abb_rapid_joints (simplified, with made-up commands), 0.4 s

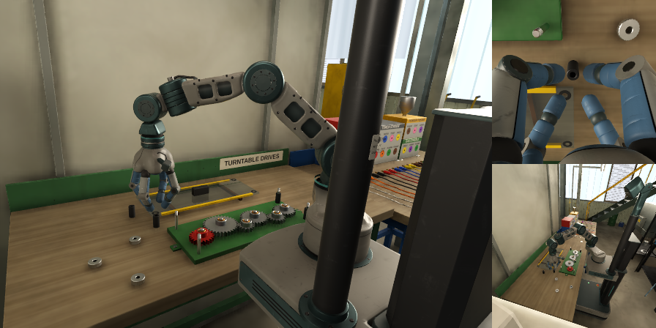R joints 47 -99 44 69 1 67 6, 476 255 80, 0 -1 -100, 71 71 0, 36, tips 0 -27 157, 28 0 157, 0 27 157, -27 0 157. Torso joints 583. Base. Camera -290 505 443, 77 -56 -30, -57 -82 6
MoveAbsJ [47.4,-98.8,43.5,69.3,0.7,67.4,5.8], v10, fine, tool0;
g_MoveTo 35.6;
Set_thumb [0.0,-27.3,157.1];
Set_index [27.6,0.0,157.3];
Set_middle [0.0,27.3,157.3];
Set_ring [-27.2,0.0,157.0];
Set_torso [582.8];
Set_base [0.0,0.0,0.0];

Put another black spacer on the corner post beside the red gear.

MoveAbsJ [47.5,-98.8,43.5,70.0,0.8,66.2,5.6], v10, fine, tool0;
g_MoveTo 36.4;
Set_thumb [0.0,-28.0,156.9];
Set_index [27.2,0.0,157.1];
Set_middle [0.0,27.9,157.3];
Set_ring [-27.2,0.0,156.9];
